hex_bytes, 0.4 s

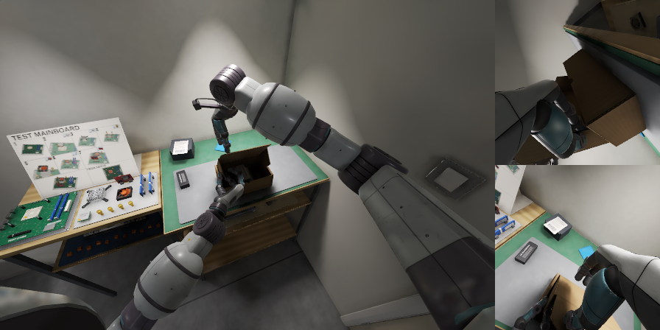R -91 426 552, 10 97 -23, -35 25 91, 64, tips 21 15 153, 30 100 155, 6 100 154. L -94 562 514, -35 -5 93, -94 0 -35, 9, tips 22 -37 153, 30 -55 152, 6 -77 153. Base. Camera 1552, 0 70 71, 100 0 0

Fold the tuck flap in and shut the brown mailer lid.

80A7429ED7A280380F74F800800800800800800800800800800800800800800800FF7800800800800800800800800800800800800
